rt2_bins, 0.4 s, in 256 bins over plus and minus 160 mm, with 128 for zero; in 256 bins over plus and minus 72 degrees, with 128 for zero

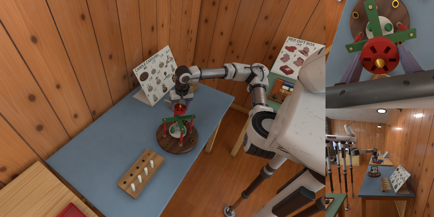R 642 -85 257, 0 0 -100, 71 70 0, 66. Base. Camera 310 548 990, 40 -57 -72, -82 -58 0

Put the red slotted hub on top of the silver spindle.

0 128 127 116 128 128 128 135 128 128 128
